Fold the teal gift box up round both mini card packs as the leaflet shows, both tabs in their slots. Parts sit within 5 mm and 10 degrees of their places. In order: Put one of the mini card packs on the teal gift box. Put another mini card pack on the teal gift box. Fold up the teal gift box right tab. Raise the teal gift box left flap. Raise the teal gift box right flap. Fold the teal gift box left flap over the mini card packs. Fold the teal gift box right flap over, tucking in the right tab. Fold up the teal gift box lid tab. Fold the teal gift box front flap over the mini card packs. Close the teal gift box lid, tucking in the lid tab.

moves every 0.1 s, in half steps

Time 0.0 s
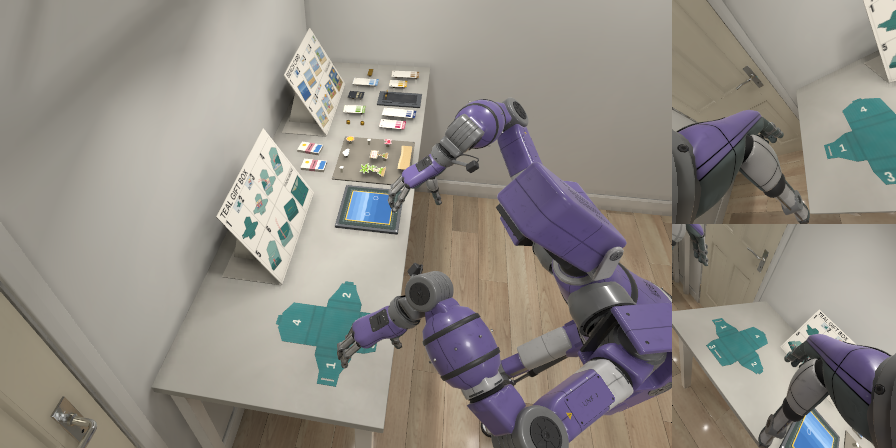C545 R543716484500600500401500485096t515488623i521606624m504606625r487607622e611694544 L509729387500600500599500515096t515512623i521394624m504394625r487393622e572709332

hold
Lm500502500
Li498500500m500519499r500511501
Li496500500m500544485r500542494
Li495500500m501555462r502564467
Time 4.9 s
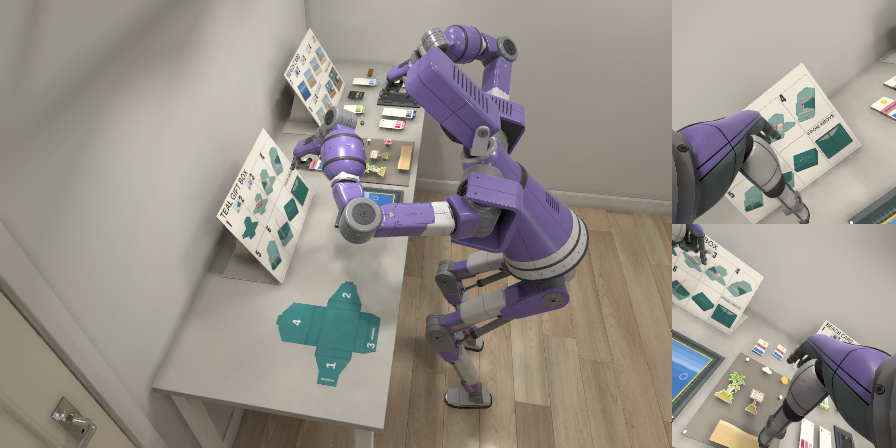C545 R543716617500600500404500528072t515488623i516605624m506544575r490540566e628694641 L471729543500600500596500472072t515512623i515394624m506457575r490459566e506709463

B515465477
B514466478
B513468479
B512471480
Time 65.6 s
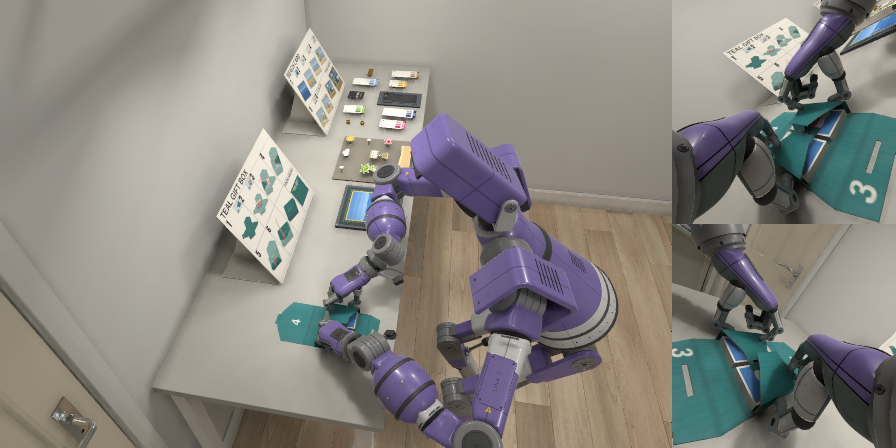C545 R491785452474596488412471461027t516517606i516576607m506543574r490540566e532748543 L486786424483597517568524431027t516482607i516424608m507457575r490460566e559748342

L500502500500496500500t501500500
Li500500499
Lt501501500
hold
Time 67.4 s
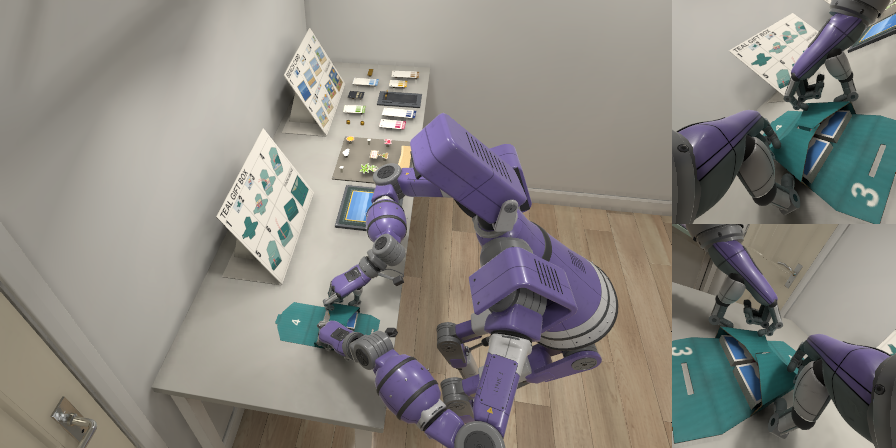C545 R491785452474596488412471462028t516517606i516576608m506543574r490540566e532748543 L486785423482597517571524434027t516483606i516424608m507457575r490460566e560748342

R500502497 L500500503
L500500503500502500500
R498502499501498498500
hold
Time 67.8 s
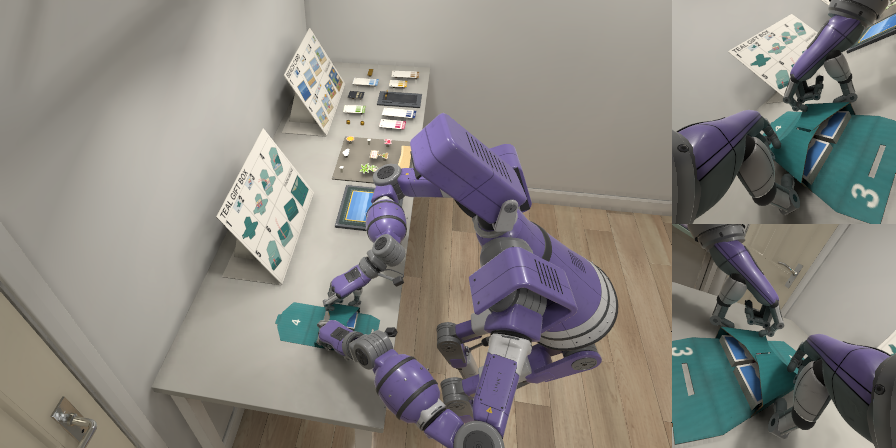C545 R491785452474596488412471462028t516517606i516576607m506543574r490540566e532748543 L486785423482597517571524434027t516483607i516424608m507457575r490460566e560748342

hold
Lt500499500
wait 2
R502500497499500504500 L499500502503502502500
R505500496497500508500 L497500500507504507500
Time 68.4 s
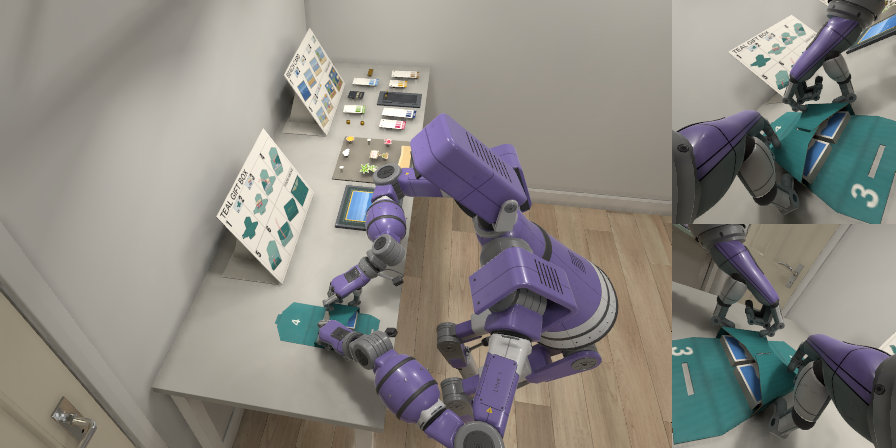C545 R491785452473596488412471462028t516517606i516576608m506543574r490540566e532748543 L486785423482597518570525433026t516482607i516424608m507457575r490460566e560748342

R507500493496500509500 L496500499509506509500
R509500494496500509500 L494500501509508509500
R513500492496498509500i500499500 L490502500510512510500t501500500
R514500490496500509500i500499500 L487502501510514510500
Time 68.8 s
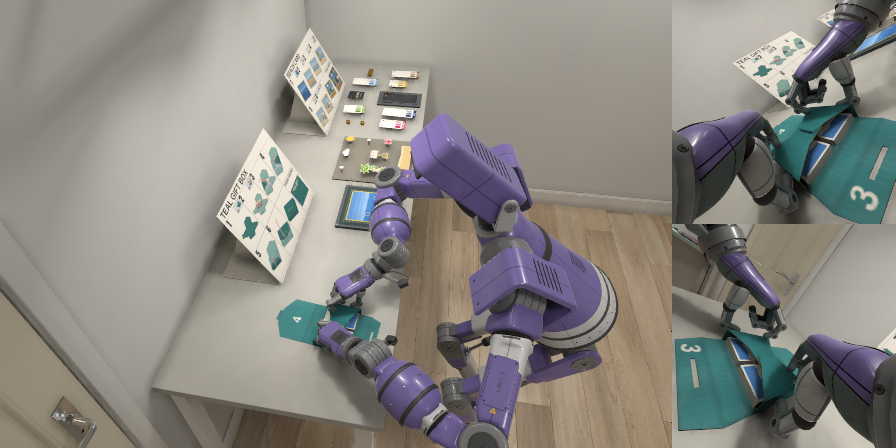C545 R493785451467593485415464462028t515517606i516576608m506543574r490540566e534751544 L485785424477594525564534431026t515482606i516424608m507457575r490460566e562747341

R515500489496500509500t502501500i500500499 L484500501510514507500
R515500486496500509500i500501500e501510491 L483500503508516506500
R517500483 L481500503508518506500t502500500
R517500480498500503500t502500500 L478500507507520505500
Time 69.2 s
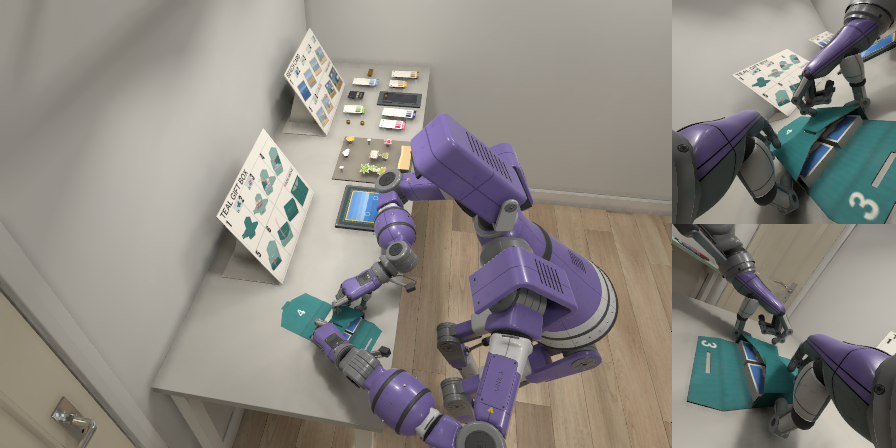C545 R495785449461591483417458463027t515518607i516576607m506543574r490540566e534754542 L482785424476591533555541427026t515482607i516424608m507457575r490460566e560747341

R515500479t502500500 L479502510503522502500t502501500
R513500478499498502500 L479502512502522501500
R513500475 L481500513500522500500
R508500474 L482500515500522500500t502500499
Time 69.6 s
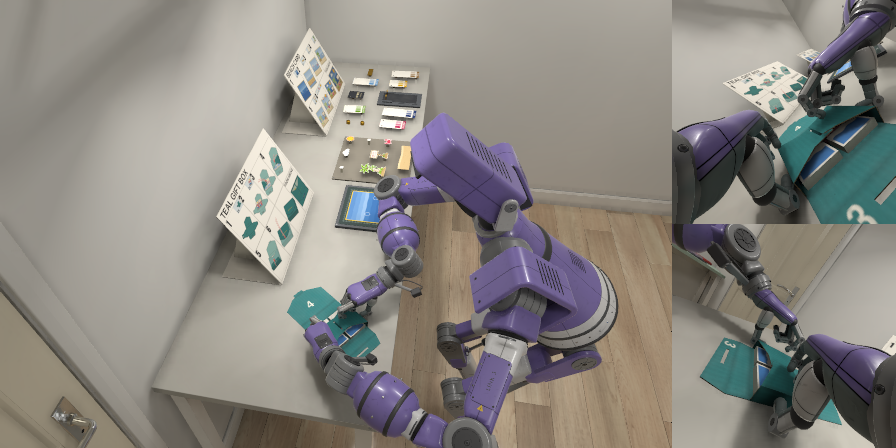C545 R499785443461590482418456462028t517517607i516577608m506543574r490540566e533756538 L477785427481590539540544419027t516483607i516424608m507457575r490460566e555752347

R507500473 L484500516500522500500
R506500475 L483500517500522500500
R504500473e490502473 L485500519500522500500e462506530
R503500475i500499500 L487500518500520500500
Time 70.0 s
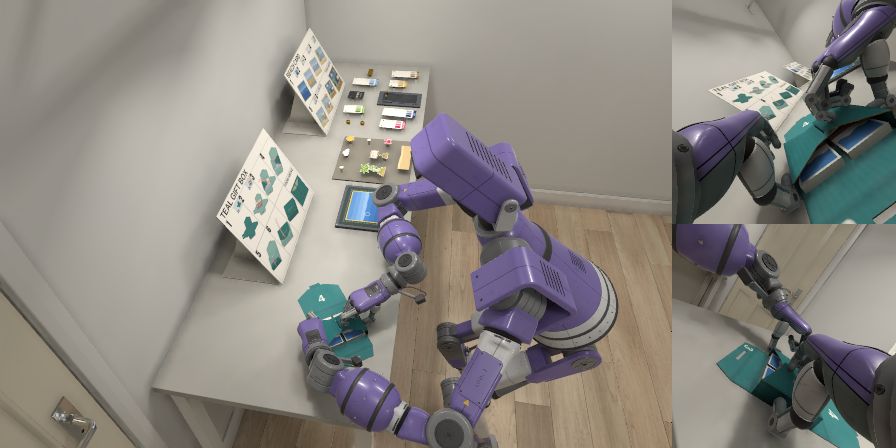C545 R500785438461590482418457463028t517517607i516577608m506543574r490540566e532758532 L473785430488590542526544414026t517482606i516424608m507457575r490460566e547755353

R502500477500498500500 L489500516497518500500t501501500
R500500478t499501499 L489500516497518500500
R501500481 L491500516500516500500
R500500483 L492500514500514500500
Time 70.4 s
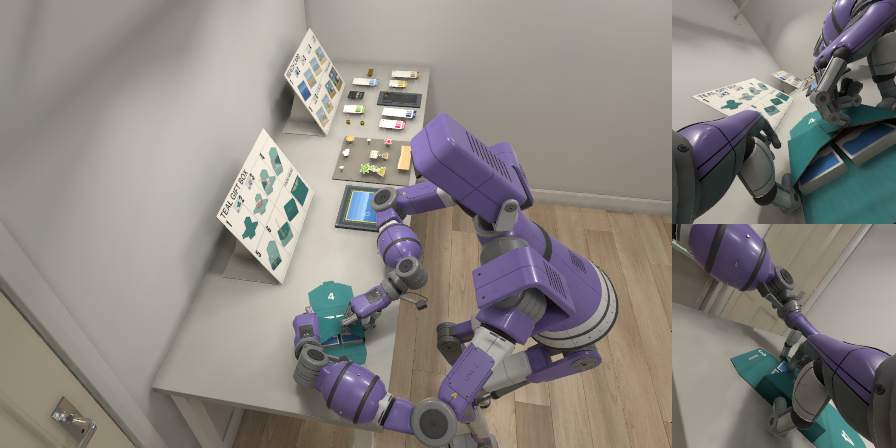C545 R501785433461590481418457462027t517518606i516576608m506543574r490540566e530758527 L471785434493590543514544411027t517483606i516424608m507457575r490460566e540756360

R499500487t499500500 L495500511500512500500t500501500
R498500489 L496500509500510500500
R499500492 L497500508500506500500t499500500
R499500494t499500500 L498500506500504500500
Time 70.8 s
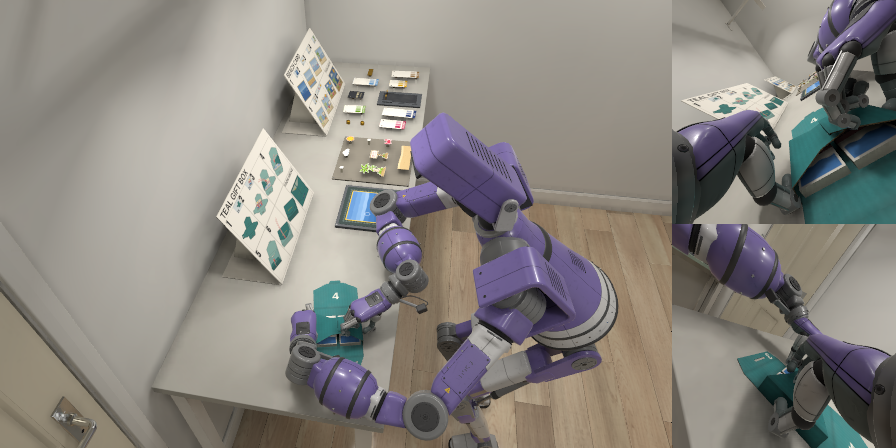C545 R501785431461590481418457462027t516518606i516576608m506543574r490540566e530759524 L471785436497590544507544410027t517483607i516424608m507457575r490460566e537756363

hold
Rt499500500
hold
hold
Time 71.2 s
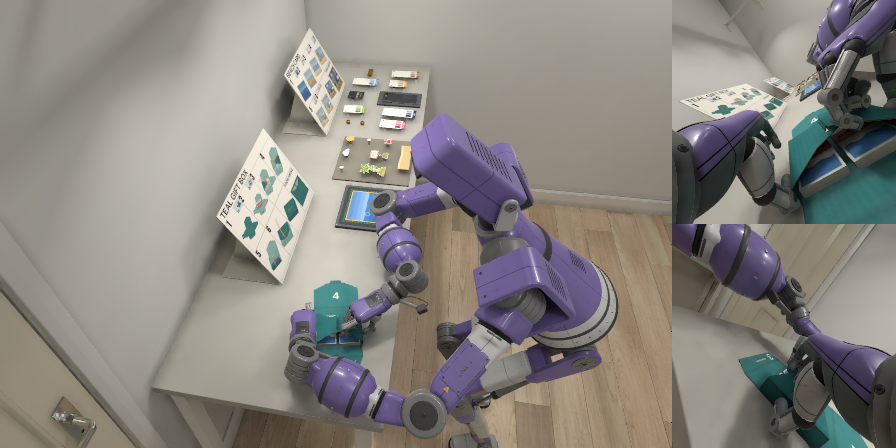C545 R501785430461590481418457462027t516518606i516576608m506543574r490540566e530759524 L470785437497590544506544410027t516483607i516424608m507457575r490460566e536756364

hold
Lt500499500
R500498500500500503500t501500500
R502494501497500508500
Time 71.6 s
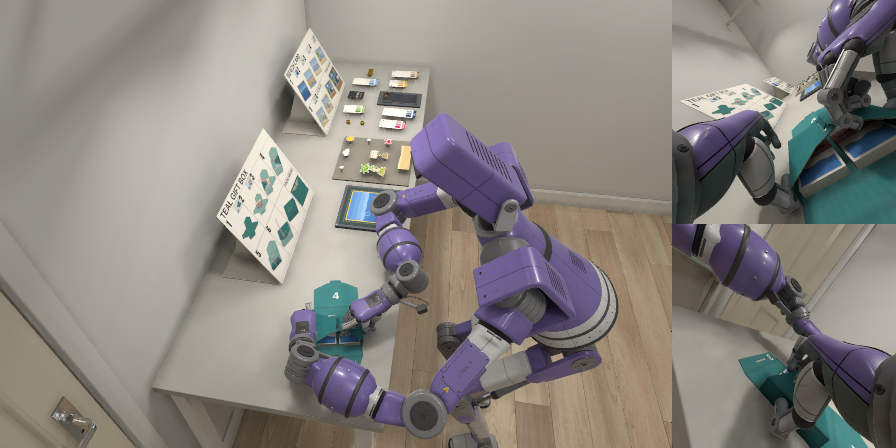C545 R500785430460590481419456462027t516518606i516576608m506543574r490540566e530759524 L470785436497590544506544410026t516482607i516424608m507457575r490460566e536756364

R503494500495500511500
R502494501496502509500e500502500
R500496503498506506500 L500502500
R499498502498512503500
